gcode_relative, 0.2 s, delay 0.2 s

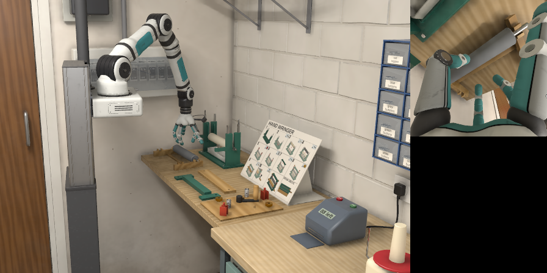R 442 350 951, 0 -1 -100, -97 -22 0, 64, tips 0 -40 146, 112 -37 129, 24 32 147, -23 32 146, -112 -36 130. Base. Camera -76 -2045 1598, 24 94 -25, 97 -25 1

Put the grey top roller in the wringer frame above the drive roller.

G91 G1 X-0.1 Y3.8 Z-5.7 A0.0 B0.0 C0.0 S63.3
